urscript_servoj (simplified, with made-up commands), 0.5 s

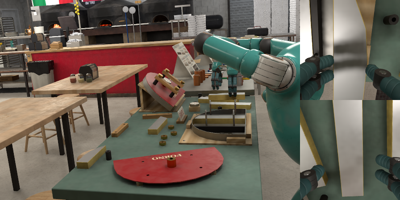R joints 105 61 -78 51 -83 90 89, 643 -370 98, 0 0 -100, -24 97 0, 71, tips 0 -44 145, 12 43 147, -12 43 147. L joints 130 22 -87 86 -71 80 25, 410 -122 126, 1 0 -100, 44 -90 0, 42, tips 0 30 145, 12 -29 147, -12 -29 147. Torso joints 420. Base. Camera -445 1451 522, 65 -72 -22, -75 -65 -8
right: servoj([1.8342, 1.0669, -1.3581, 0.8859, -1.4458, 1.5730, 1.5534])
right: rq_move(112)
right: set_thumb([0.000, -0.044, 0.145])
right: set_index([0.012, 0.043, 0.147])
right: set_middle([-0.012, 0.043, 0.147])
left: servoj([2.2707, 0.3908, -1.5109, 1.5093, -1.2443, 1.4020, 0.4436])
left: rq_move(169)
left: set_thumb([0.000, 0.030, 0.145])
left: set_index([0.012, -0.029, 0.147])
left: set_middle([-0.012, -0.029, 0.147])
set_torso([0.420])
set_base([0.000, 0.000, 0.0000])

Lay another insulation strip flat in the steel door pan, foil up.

right: servoj([1.7261, 1.0287, -1.3666, 0.8811, -1.4595, 1.4554, 1.5538])
right: rq_move(110)
right: set_thumb([0.000, -0.045, 0.145])
right: set_index([0.012, 0.044, 0.147])
right: set_middle([-0.012, 0.044, 0.147])
left: servoj([2.2280, 0.3624, -1.6062, 1.5601, -1.3389, 1.3037, 0.5013])
left: rq_move(199)
left: set_thumb([0.000, 0.018, 0.142])
left: set_index([0.012, -0.020, 0.145])
left: set_middle([-0.012, -0.020, 0.145])
set_base([0.000, 0.000, 0.0002])
